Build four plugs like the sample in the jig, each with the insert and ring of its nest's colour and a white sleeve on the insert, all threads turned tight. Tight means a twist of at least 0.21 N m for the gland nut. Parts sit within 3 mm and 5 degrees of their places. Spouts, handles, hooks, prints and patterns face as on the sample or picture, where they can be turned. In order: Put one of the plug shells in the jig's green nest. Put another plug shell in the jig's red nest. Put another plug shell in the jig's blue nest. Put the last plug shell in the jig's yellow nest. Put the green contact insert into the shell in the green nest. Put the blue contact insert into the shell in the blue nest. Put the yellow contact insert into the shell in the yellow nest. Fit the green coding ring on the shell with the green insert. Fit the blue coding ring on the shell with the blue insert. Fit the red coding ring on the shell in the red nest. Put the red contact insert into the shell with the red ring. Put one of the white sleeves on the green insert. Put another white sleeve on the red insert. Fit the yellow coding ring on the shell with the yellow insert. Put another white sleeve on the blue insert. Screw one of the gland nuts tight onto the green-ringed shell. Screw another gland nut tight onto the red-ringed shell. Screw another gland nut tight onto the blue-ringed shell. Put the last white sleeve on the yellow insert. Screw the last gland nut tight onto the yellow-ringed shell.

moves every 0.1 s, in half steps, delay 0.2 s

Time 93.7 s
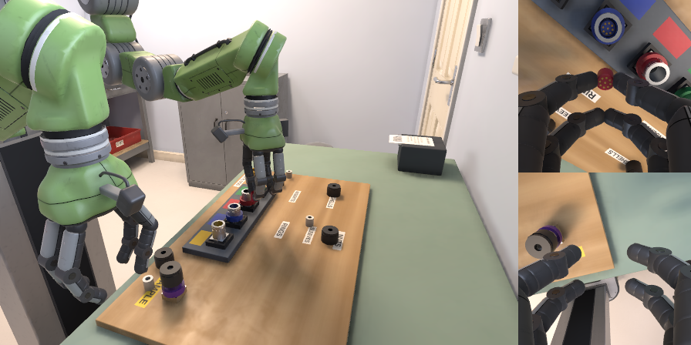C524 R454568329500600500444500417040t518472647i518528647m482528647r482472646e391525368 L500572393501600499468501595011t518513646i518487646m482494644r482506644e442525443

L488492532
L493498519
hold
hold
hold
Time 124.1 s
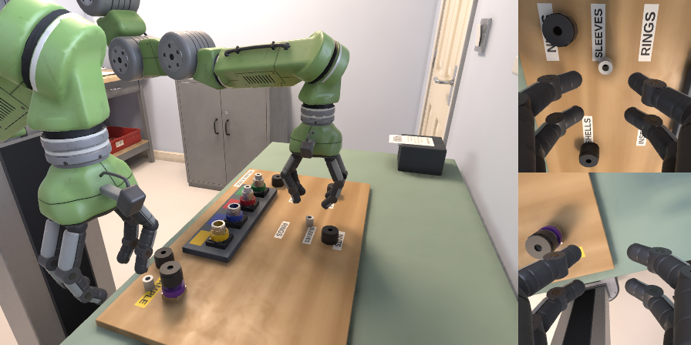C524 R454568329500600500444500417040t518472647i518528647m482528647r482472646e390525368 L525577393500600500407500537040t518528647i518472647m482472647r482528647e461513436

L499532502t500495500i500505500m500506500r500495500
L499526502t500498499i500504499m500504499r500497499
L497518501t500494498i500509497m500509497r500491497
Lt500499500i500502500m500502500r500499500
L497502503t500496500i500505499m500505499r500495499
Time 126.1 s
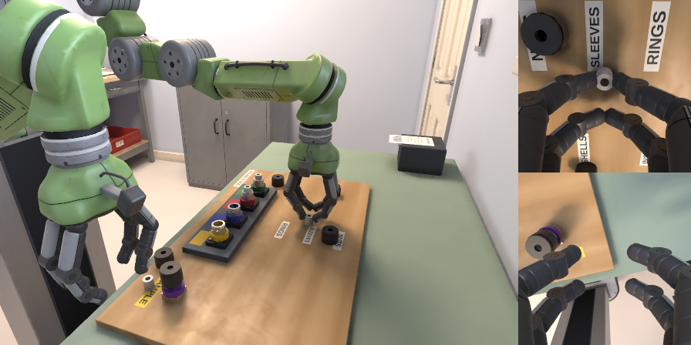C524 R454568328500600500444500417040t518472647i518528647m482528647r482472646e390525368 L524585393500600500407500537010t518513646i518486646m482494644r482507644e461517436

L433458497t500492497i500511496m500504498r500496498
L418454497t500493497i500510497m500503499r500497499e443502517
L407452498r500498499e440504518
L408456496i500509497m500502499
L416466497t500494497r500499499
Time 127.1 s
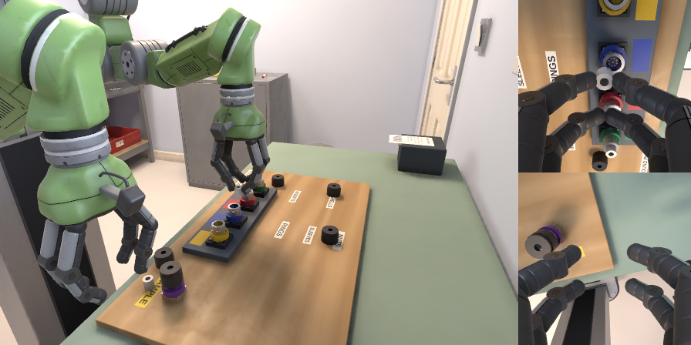C524 R454568329500600500444500417040t518472647i518528647m482528647r482472646e391524368 L490568391501600500407501537011t518513647i518486647m482494644r482508644e436518445

Lt500494497i500508497m500501499r500498499
L499500502t500495498r500499500
Lt500494497i500509496m500502499r500498499
Lt500492497i500512495m500505498r500496498
L497504501r500495498
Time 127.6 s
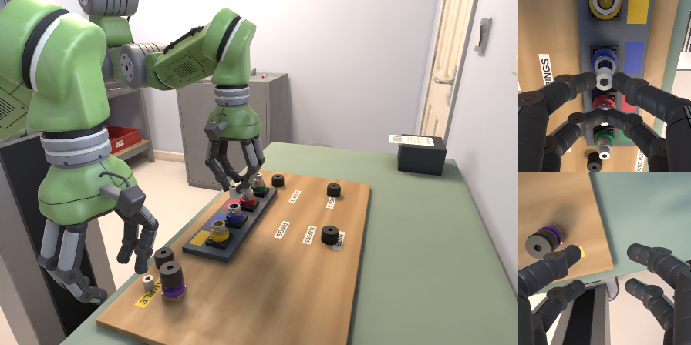C524 R454568329500600500444500417040t518472647i518528647m482528647r482472646e391524368 L488568391500600500407500537011t518513646i518486646m482494644r482508644e435519445

L497514503t500491497i500513496m500506498r500494498
L497520503
L497520503
L497516501t500492497i500512495m500504498r500496498
L499514502t500493497i500509496m500502499r500498499
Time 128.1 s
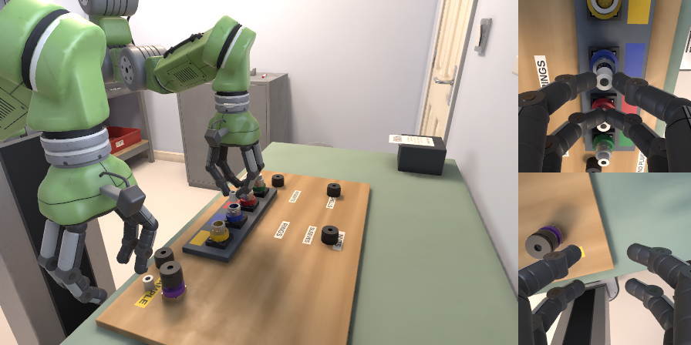C524 R454568329500600500444500417040t518472647i518528647m482528647r482472646e391524368 L488571391500600500407500537010t518513647i518486647m482495644r482507644e434520445

L499512502t500495498i500508497m500500499r500499500
L499512502i500507497m500499500r500501500
L497510501t500496498i500506498
Lt500495498i500507498m500501500
Lt500494498i500509497m500502500r500498500
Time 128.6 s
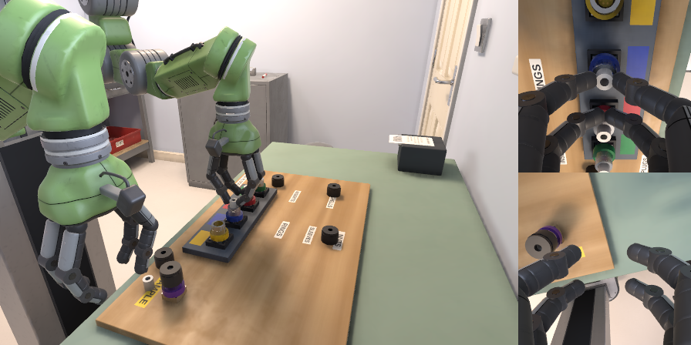C524 R454568329500600500444500417040t518472647i518528647m482528647r482472646e391524368 L488575391500600500407500537011t518513647i518486646m482493644r482508644e434523445

Lt500493497i500511496m500504498r500496498
Lt500492497m500504498
Lt500493497i500510496
Lt500496499i500505498m500501500r500499500
L499500504500496500500t500499500i500501500m500500501r500500501
Lt500501500i500499500m500499500r500501500
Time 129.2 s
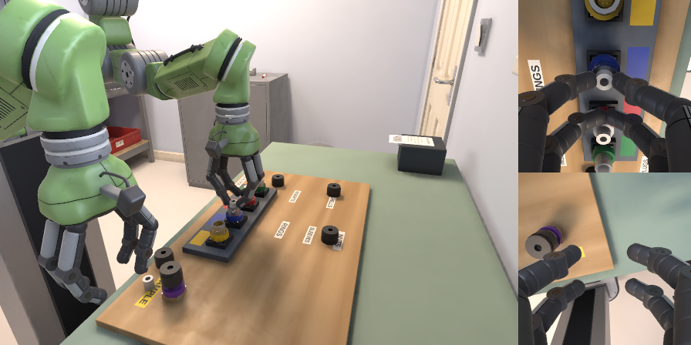C524 R454568329500600500444500417040t518472647i518528647m482528647r482472646e391524368 L488575391500600500407500537011t518513646i518486647m482494644r482507644e434523445

Lt500502500i500498500m500498500r500502500
L497498501t500502500i500498500m500497500r500503500
Lt500503500i500497500m500496500r500503500
Lt500507500i500493500m500489501r500509501
Lt500511500i500490500m500484502r500514502
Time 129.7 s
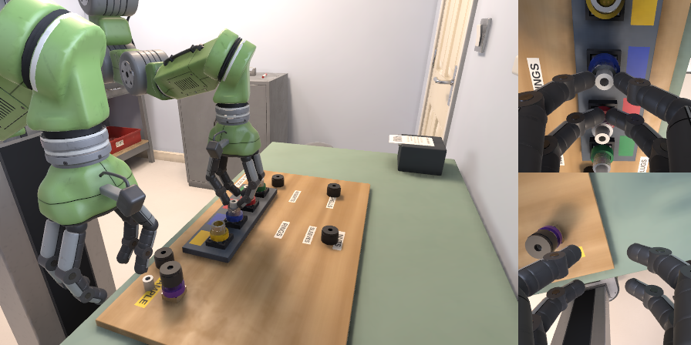C524 R454568329500600500444500417040t518472647i518528647m482528647r482472646e391524368 L488576391500600500406500535015t518515647i518484647m482492644r482510644e434523446

L499492502i500492500m500485502r500513502
L501482503r500509501
L511474510501498498500
L528472521500496500500r500503500
L551474534500494500500
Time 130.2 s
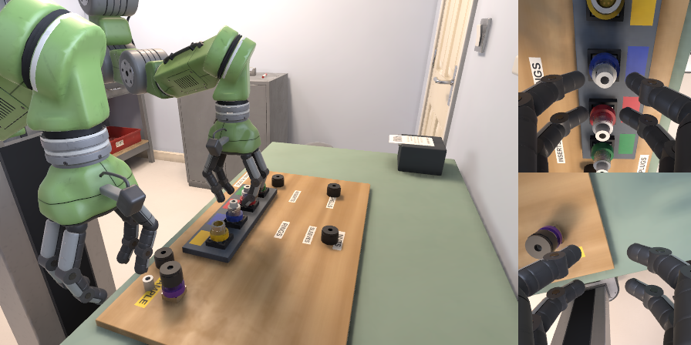C524 R454568329500600500444500417040t518472647i518528647m482528647r482472646e391524368 L488574391500600500406500535036t518526647i518474647m482476646r482524646e434522445

L574482548500492500500m500499500
L586494557500490500500
L591500561500490500500
L591506561501488498500
L589510558501488498500
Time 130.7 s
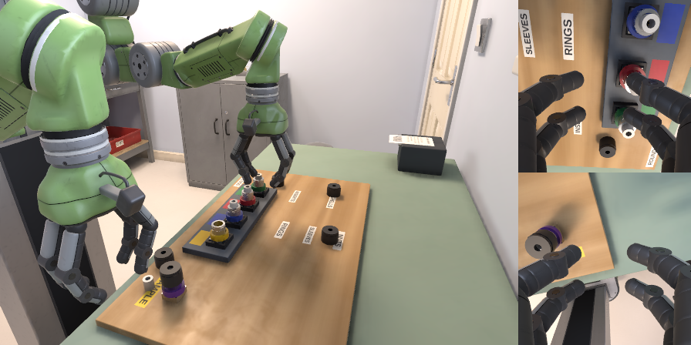C524 R454568328500600500444500417040t518472647i518528647m482528647r482472646e391524368 L503569401499600500404499529037t518527647i518474647m482474646r482527646e442518446

Re503498499 L589514558499488497500e561504508
L589516558499488497500
L582520556501488498500
L572520548501490498500
L556518538500492496500
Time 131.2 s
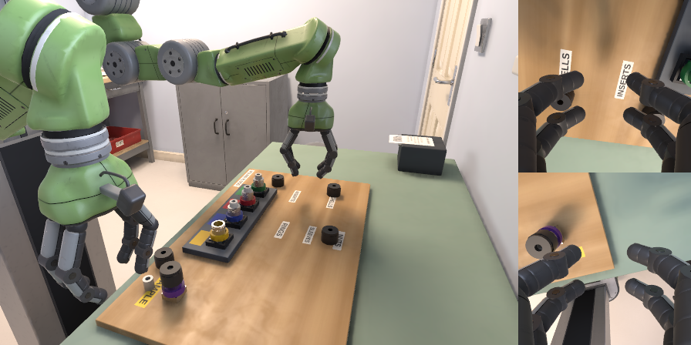C524 R454568329500600500444500417040t518472647i518528647m482528647r482472646e390524368 L528572416499600500402499519037t518527647i518474647m482474646r482527646e458517448

L539514527500494496500
L524510517501496498500
L510504508501498498500
hold
hold
